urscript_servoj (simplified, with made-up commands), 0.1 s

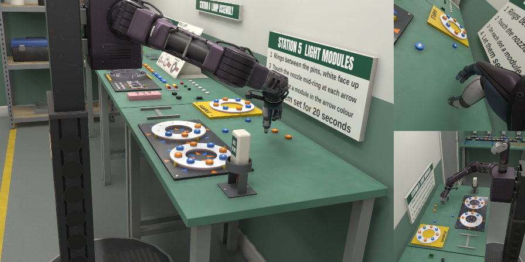R joints 67 48 -89 87 93 -39 -29, 524 -139 836, -1 1 -100, 51 86 0, 42, tips 12 12 104, 20 67 105, 5 67 105, -8 34 55, -18 32 50. Torso joints 675. Base. Camera -170 -1339 1303, 33 88 -34, 94 -34 4
servoj([1.1735, 0.8311, -1.5607, 1.5141, 1.6266, -0.6772, -0.5008])
rq_move(121)
set_thumb([0.012, 0.012, 0.104])
set_index([0.020, 0.067, 0.105])
set_middle([0.005, 0.067, 0.105])
set_ring([-0.008, 0.034, 0.055])
set_little([-0.018, 0.032, 0.050])
set_torso([0.675])
set_base([0.000, 0.000, 0.0000])

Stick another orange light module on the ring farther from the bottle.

servoj([1.2016, 0.6853, -1.5561, 1.2617, 1.6817, -0.6856, -0.5347])
set_thumb([0.012, 0.011, 0.104])
set_little([-0.017, 0.032, 0.050])
